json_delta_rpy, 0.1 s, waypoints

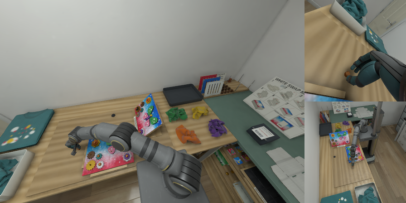R 375 557 60, -1 0 -100, 36 93 -1, 18, tips 13 24 104, 18 54 105, 3 56 105. Base. Camera 17 141 748, 67 -17 -72, -25 -97 0

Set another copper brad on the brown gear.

{"arm": {"position": {"x": 7.2, "y": 10.3, "z": -8.2}, "rotation": {"roll": 0.2, "pitch": -0.5, "yaw": -2.1}, "grip": 0.28, "thumb": {"thumb_x": -0.8, "thumb_y": -2.7, "thumb_z": 0.8}, "index": {"index_x": 0.0, "index_y": 3.3, "index_z": 0.5}, "middle": {"middle_x": 0.0, "middle_y": 0.9, "middle_z": -0.2}}, "base": {"forward": 0.3, "left": 0.1, "turn_left": 0.0}}
